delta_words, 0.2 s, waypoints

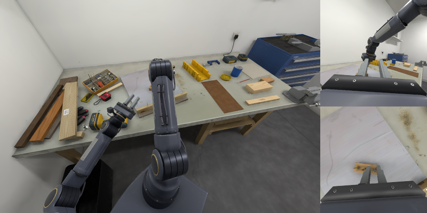R -13 595 796, 1 91 42, 100 -1 -1, 18. L -146 488 496, 53 -26 81, 84 1 -54, 30. Camera 707, 0 75 66, 100 0 0

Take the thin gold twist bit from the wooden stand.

R left 12 up 30 away 3 tipaway 0 L right 0
